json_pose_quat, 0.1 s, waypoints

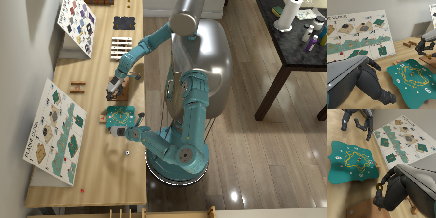R 427 12 50, 0 0 -100, 76 65 0, 9, tips 17 29 107, 18 62 108, 6 45 64. L 391 236 65, 0 -54 -84, -100 -1 0, 50, tips 15 1 125, 15 -94 126, 6 -34 76. Base. Camera 313 1066 1333, -9 -60 -79, -100 4 8
{"right": {"position": [0.427, 0.012, 0.050], "rotation": [0.000, -0.418, -0.908, 0.002], "gripper": 0.009, "thumb": [0.017, 0.029, 0.107], "index": [0.018, 0.062, 0.108], "middle": [0.006, 0.045, 0.064]}, "left": {"position": [0.391, 0.236, 0.065], "rotation": [0.199, 0.681, -0.675, 0.201], "gripper": 0.050, "thumb": [0.015, 0.001, 0.125], "index": [0.015, -0.094, 0.126], "middle": [0.006, -0.034, 0.076]}, "base": [0.000, 0.000, 0.000]}

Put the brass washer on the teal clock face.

{"right": {"position": [0.408, 0.070, 0.056], "rotation": [0.001, -0.419, -0.908, -0.002], "gripper": 0.000, "thumb": [0.018, 0.032, 0.105], "index": [0.019, 0.057, 0.106]}, "left": {"position": [0.390, 0.236, 0.066], "rotation": [0.197, 0.683, -0.675, 0.199], "thumb": [0.015, 0.000, 0.125]}}
